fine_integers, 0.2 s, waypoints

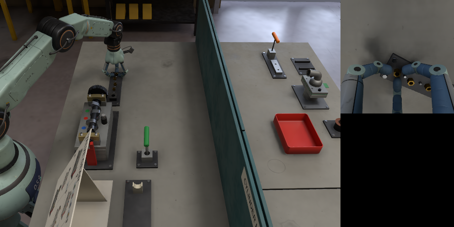R 336 568 7, 0 -1 -100, -2 -100 1, 23, tips 0 -20 133, 17 10 133, -17 10 133. Base. Camera 497 -758 977, 6 73 -68, 100 -6 3
33559,56767,746,31363,-361,-35,2306,0,-1964,13260,1650,966,13262,-1714,997,13264,0,0,0

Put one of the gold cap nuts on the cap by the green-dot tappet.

33570,56748,635,31302,-353,-70,2186,0,-1725,13280,1503,863,13258,-1526,847,13268,3,23,0
